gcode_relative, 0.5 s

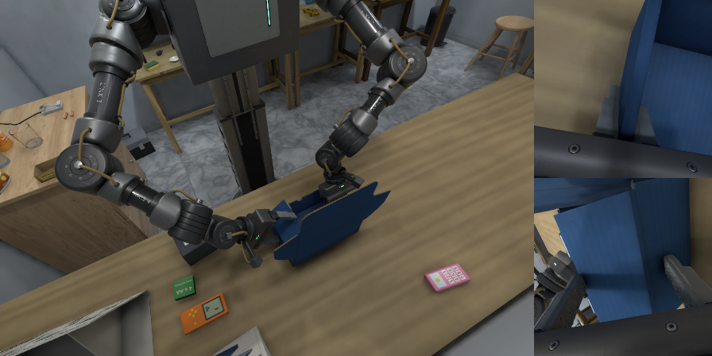R 503 -109 100, -1 78 -62, 0 -62 -78, 89. L 504 108 21, 44 0 -90, 1 -100 0, 9. Base. Camera 849 -246 762, -62 20 -76, 43 89 -11

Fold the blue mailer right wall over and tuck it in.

T1 G91 G1 X-0.3 Y-1.1 Z-28.2 A-14.1 B-0.2 C0.1 S59.8
T2 G91 G1 X0.0 Y0.0 Z0.0 A0.0 B0.0 C0.0 S8.5
